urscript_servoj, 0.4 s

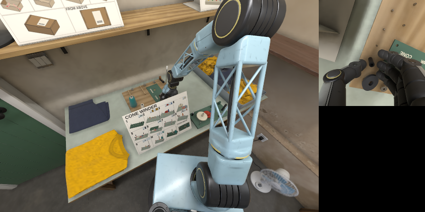R joints -3 35 17 117 -10 24 -30, 636 195 832, 8 12 -99, 58 80 14, 25, tips 0 -25 176, 30 23 178, 0 22 178, -30 23 178. Torso joints 453. Base. Camera 13 210 1595, 59 5 -81, 9 -100 0
servoj([-0.0482, 0.6049, 0.2884, 2.0378, -0.1719, 0.4168, -0.5150])
rq_move(214)
set_thumb([0.000, -0.025, 0.176])
set_index([0.030, 0.023, 0.178])
set_middle([0.000, 0.022, 0.178])
set_ring([-0.030, 0.023, 0.178])
set_torso([0.453])
set_base([0.000, 0.000, 0.0000])

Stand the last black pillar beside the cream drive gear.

servoj([-0.0510, 0.6098, 0.2852, 2.0390, -0.1746, 0.4087, -0.5131])
rq_move(222)
set_thumb([0.000, -0.021, 0.176])
set_index([0.030, 0.019, 0.178])
set_middle([0.000, 0.019, 0.178])
set_ring([-0.030, 0.020, 0.178])
set_base([0.000, 0.000, 0.0001])
